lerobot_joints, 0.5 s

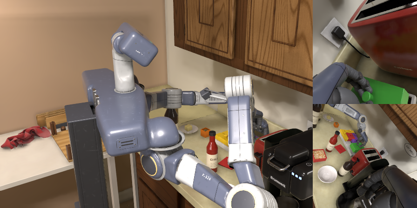R joints 64 93 -38 115 110 -98 14, 349 -179 416, 0 0 -100, 69 72 0, 22, tips 15 29 124, 24 65 125, 6 66 125, -10 40 66, -21 39 59. L joints 33 75 -82 37 95 -51 -33, 703 272 107, -1 -3 -100, -88 48 -1, 10, tips 14 -34 124, 24 -59 125, 6 -59 125, -10 -43 56, -22 -42 51. Torso joints 718. Base. Camera -173 -1075 971, 25 89 -39, 96 -29 -5
{"right_j1.pos": 63.9, "right_j2.pos": 93.4, "right_j3.pos": -38.0, "right_j4.pos": 115.4, "right_j5.pos": 110.1, "right_j6.pos": -97.7, "right_j7.pos": 14.4, "right_grip.pos": 23, "right_thumb_x.pos": 14.8, "right_thumb_y.pos": 28.6, "right_thumb_z.pos": 124.5, "right_index_x.pos": 24.2, "right_index_y.pos": 64.8, "right_index_z.pos": 125.2, "right_middle_x.pos": 6.4, "right_middle_y.pos": 65.7, "right_middle_z.pos": 125.3, "right_ring_x.pos": -9.7, "right_ring_y.pos": 40.3, "right_ring_z.pos": 66.1, "right_little_x.pos": -20.9, "right_little_y.pos": 38.9, "right_little_z.pos": 59.3, "left_j1.pos": 33.1, "left_j2.pos": 75.2, "left_j3.pos": -81.6, "left_j4.pos": 37.2, "left_j5.pos": 94.9, "left_j6.pos": -50.5, "left_j7.pos": -32.5, "left_grip.pos": 11, "left_thumb_x.pos": 14.2, "left_thumb_y.pos": -33.6, "left_thumb_z.pos": 124.2, "left_index_x.pos": 23.9, "left_index_y.pos": -58.6, "left_index_z.pos": 125.3, "left_middle_x.pos": 6.2, "left_middle_y.pos": -58.9, "left_middle_z.pos": 124.9, "left_ring_x.pos": -9.7, "left_ring_y.pos": -42.5, "left_ring_z.pos": 56.1, "left_little_x.pos": -21.8, "left_little_y.pos": -41.6, "left_little_z.pos": 50.9, "t1.pos": 717.9, "forward.pos": 0.0, "left.pos": 0.0, "turn_left.pos": 0.0}

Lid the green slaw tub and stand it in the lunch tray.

{"right_j1.pos": 63.9, "right_j2.pos": 93.4, "right_j3.pos": -37.9, "right_j4.pos": 115.5, "right_j5.pos": 110.1, "right_j6.pos": -97.7, "right_j7.pos": 14.5, "right_grip.pos": 23, "right_thumb_x.pos": 14.9, "right_thumb_y.pos": 28.4, "right_thumb_z.pos": 124.5, "right_index_x.pos": 24.2, "right_index_y.pos": 64.1, "right_index_z.pos": 125.2, "right_middle_x.pos": 6.4, "right_middle_y.pos": 65.8, "right_middle_z.pos": 125.3, "right_ring_x.pos": -9.8, "right_ring_y.pos": 40.5, "right_ring_z.pos": 65.6, "right_little_x.pos": -20.7, "right_little_y.pos": 38.8, "right_little_z.pos": 59.2, "left_j1.pos": 31.4, "left_j2.pos": 72.3, "left_j3.pos": -80.2, "left_j4.pos": 33.2, "left_j5.pos": 94.9, "left_j6.pos": -48.8, "left_j7.pos": -36.4, "left_grip.pos": 0, "left_thumb_x.pos": 15.0, "left_thumb_y.pos": -44.4, "left_thumb_z.pos": 121.1, "left_index_x.pos": 22.6, "left_index_y.pos": -52.2, "left_index_z.pos": 123.1, "left_middle_x.pos": 6.0, "left_middle_y.pos": -55.4, "left_middle_z.pos": 123.7, "left_ring_x.pos": -9.8, "left_ring_y.pos": -42.7, "left_ring_z.pos": 55.9, "left_little_x.pos": -21.4, "left_little_y.pos": -41.6, "left_little_z.pos": 50.9, "t1.pos": 718.0, "forward.pos": 0.0, "left.pos": -0.1, "turn_left.pos": 0.0}
